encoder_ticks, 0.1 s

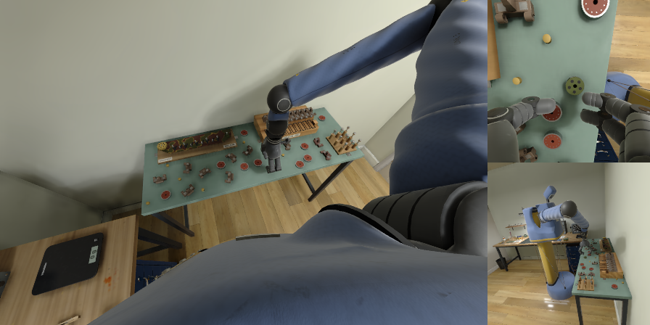R joints 103 48 -130 133 -62 -13 -11, 515 -264 841, 1 0 -100, -100 1 -1, 40, tips 0 -32 159, 15 30 160, -15 30 160. Torso joints 731. Base. Head -16 57. Camera 123 -27 1533, 52 -15 -84, -27 -96 0
3224,2592,574,3560,1345,1898,1924,40,0,-32,159,15,30,160,-15,30,160,731,0,0,2048,1867,2696

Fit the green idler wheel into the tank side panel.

3192,2629,600,3562,1317,1882,1898,40,0,-33,158,15,30,160,-15,30,160,730,0,0,2048,1867,2696
